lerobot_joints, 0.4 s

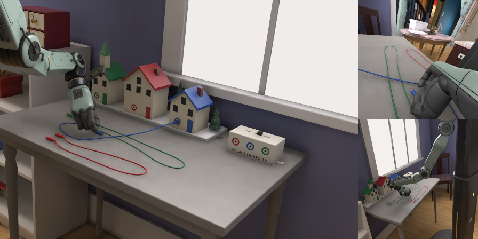R joints -40 22 57 -30 -109 167, 500 168 798, 32 -20 -93, -53 -85 0, 11, tips 23 35 129, 23 77 130, 8 52 90, -13 49 79. Torso joints 753. Base. Camera -141 -1081 1347, 59 73 -33, 79 -60 9
{"j1.pos": -39.5, "j2.pos": 21.8, "j3.pos": 57.5, "j4.pos": -30.2, "j5.pos": -109.1, "j6.pos": 166.6, "grip.pos": 9, "thumb_x.pos": 22.6, "thumb_y.pos": 35.2, "thumb_z.pos": 128.5, "index_x.pos": 23.3, "index_y.pos": 77.4, "index_z.pos": 130.4, "middle_x.pos": 8.2, "middle_y.pos": 52.3, "middle_z.pos": 89.6, "ring_x.pos": -13.4, "ring_y.pos": 48.6, "ring_z.pos": 79.5, "t1.pos": 753.2, "forward.pos": 0.0, "left.pos": 0.0, "turn_left.pos": 0.0}

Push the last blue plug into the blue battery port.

{"j1.pos": -38.9, "j2.pos": 23.0, "j3.pos": 51.9, "j4.pos": -29.8, "j5.pos": -105.0, "j6.pos": 168.4, "grip.pos": 9, "thumb_x.pos": 22.6, "thumb_y.pos": 35.1, "thumb_z.pos": 128.6, "index_x.pos": 23.4, "index_y.pos": 77.8, "index_z.pos": 130.5, "middle_x.pos": 8.2, "middle_y.pos": 52.4, "middle_z.pos": 89.8, "ring_x.pos": -13.4, "ring_y.pos": 48.7, "ring_z.pos": 79.3, "t1.pos": 753.2, "forward.pos": 0.0, "left.pos": 0.0, "turn_left.pos": 0.0}
